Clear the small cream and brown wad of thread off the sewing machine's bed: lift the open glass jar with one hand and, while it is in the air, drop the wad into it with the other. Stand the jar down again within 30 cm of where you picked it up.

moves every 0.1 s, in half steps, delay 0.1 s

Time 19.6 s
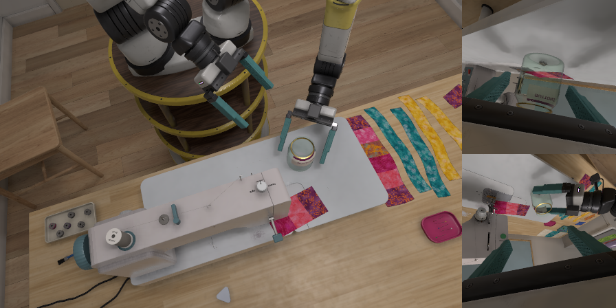C566 R498655346563568463551500586110e399551409 L526703335467542416593500464110e537588396

L527448573
L527442573
L526442569
L523444564
L517456547
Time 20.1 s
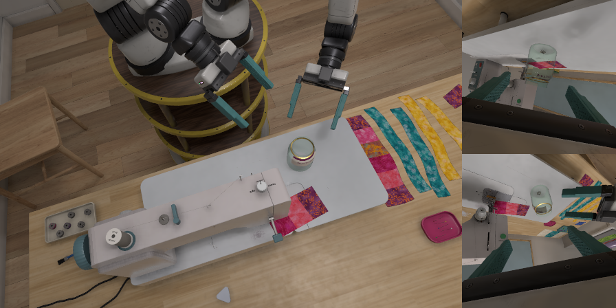C566 R498655346563568463551500586110e399551409 L534689355467542416593500464110e535576413

L508470531
L504484516
hold
hold
hold
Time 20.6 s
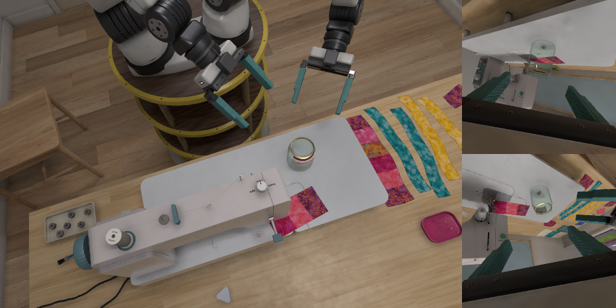C566 R498655346563568463551500586110e399551408 L536683360467542416593500464110e532571420

hold
hold
hold
hold
hold
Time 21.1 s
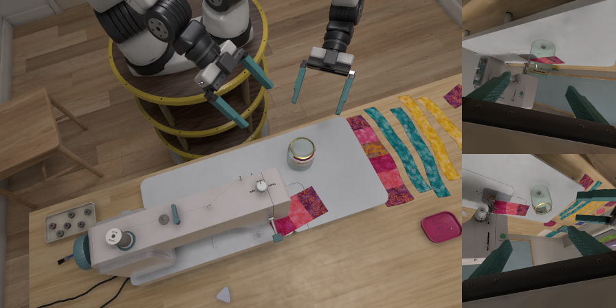C566 R498655346563568463551500586110e399551409 L536683360467542416593500464110e532571420

hold
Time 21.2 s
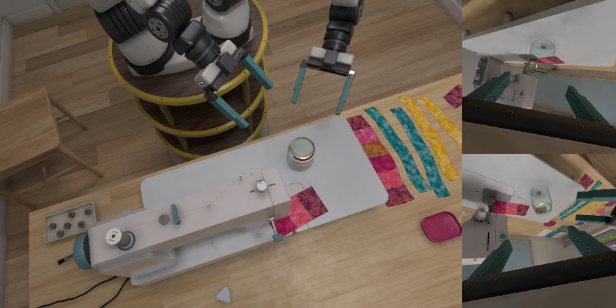C566 R498655346563568463551500586110e399551409 L536683360467542416593500464110e532571420

L499498503
done
